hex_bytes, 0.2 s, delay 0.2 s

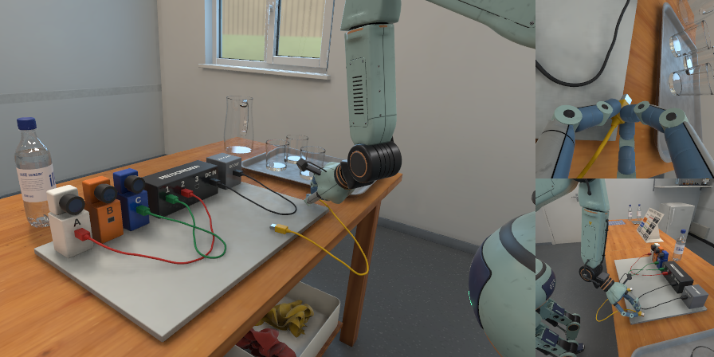R 134 336 819, -30 59 75, 69 -41 59, 5, tips 0 -14 146, 3 2 140, -11 10 146. Base. Camera 389, 2 34 94, 100 -5 0

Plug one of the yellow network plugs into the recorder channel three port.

8017FC7FC800800800FFF800800800800800800800800800800800800
